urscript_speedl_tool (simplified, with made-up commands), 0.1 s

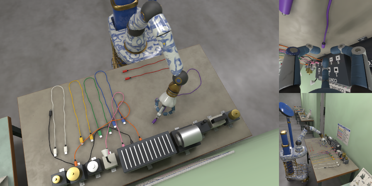R 137 1035 324, -30 84 -46, 49 -27 -83, 30, tips 0 -23 133, 20 11 133, -20 11 133. Base. Camera 1086, 2 92 40, 100 -2 0

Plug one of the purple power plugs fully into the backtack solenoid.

speedl(in_tool([-0.038, 0.008, 0.088, 0.08, -0.04, 0.13]), a=5)
rq_move(201)
set_thumb([0.000, 0.000, 0.000])
set_index([0.000, 0.000, 0.000])
set_middle([0.000, 0.000, 0.000])
set_base([0.000, 0.000, 0.00])
